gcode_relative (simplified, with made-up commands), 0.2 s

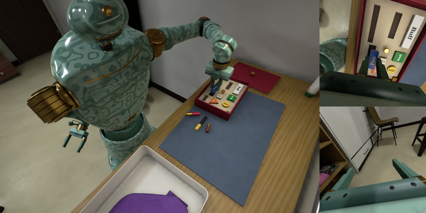R -132 -323 497, 36 -89 -28, -93 -36 -4, 110. L 427 351 823, 0 -1 -100, 100 5 0, 21. Base. Camera 657 -242 1367, -50 45 -74, 74 67 -9

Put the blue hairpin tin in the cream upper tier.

T2 G91 G1 X-2.6 Y2.1 Z-11.2 A-0.1 B0.0 C0.2 S15.0
